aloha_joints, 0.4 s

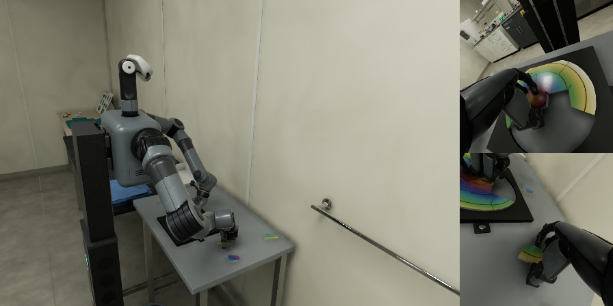R joints -6 67 -48 120 25 -27 19, 383 -219 6, 0 0 -100, 75 66 0, 26, tips 17 17 108, 27 76 109, 6 43 75, -13 40 67. L joints 67 34 -100 104 105 -51 -78, 311 -7 16, -2 5 -100, 85 53 1, 14, tips 16 -25 108, 26 -66 110, 6 -44 64, -14 -43 56. Torso joints 805. Base. Camera -241 -1179 854, 51 79 -34, 85 -53 4
[1.168, 0.588, -1.747, 1.815, 1.837, -0.888, -1.370, 0.15, 0.016, -0.025, 0.108, 0.026, -0.066, 0.110, 0.006, -0.044, 0.064, -0.014, -0.043, 0.056, -0.105, 1.178, -0.835, 2.093, 0.429, -0.464, 0.339, 0.27, 0.017, 0.017, 0.108, 0.027, 0.076, 0.109, 0.006, 0.043, 0.075, -0.013, 0.040, 0.067, 0.805, 0.000, 0.000, 0.000]

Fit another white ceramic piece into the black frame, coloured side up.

[1.165, 0.586, -1.748, 1.814, 1.834, -0.886, -1.368, 0.00, 0.017, -0.029, 0.106, 0.025, -0.060, 0.107, 0.006, -0.045, 0.064, -0.014, -0.043, 0.056, -0.109, 1.180, -0.834, 2.092, 0.428, -0.460, 0.339, 0.19, 0.017, 0.022, 0.108, 0.026, 0.071, 0.109, 0.006, 0.043, 0.075, -0.013, 0.040, 0.066, 0.805, 0.000, 0.000, 0.000]
